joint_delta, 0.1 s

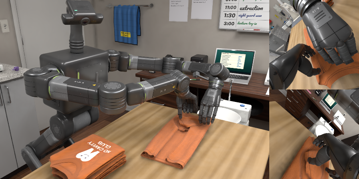R joints 92 -10 -86 61 99 -58 -29, 466 237 41, 4 1 -100, -8 100 0, 56, tips 15 12 124, 21 82 125, 4 82 126, -12 82 121, -27 85 109. L joints 85 43 -72 64 113 -83 -65, 567 244 39, -5 -1 -100, -8 100 0, 56, tips 15 -11 124, 21 -82 125, 4 -82 125, -12 -83 121, -28 -85 109. Torso joints 224. Base. Camera 882 -752 543, -54 77 -34, 82 57 -2

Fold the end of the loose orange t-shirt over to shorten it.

R492498497496495504496499t500500500i500500500m500500500r500500500l500499500 L492498500497497506494501t500500500i500500500m500500500r500500500l500501500 B500500500
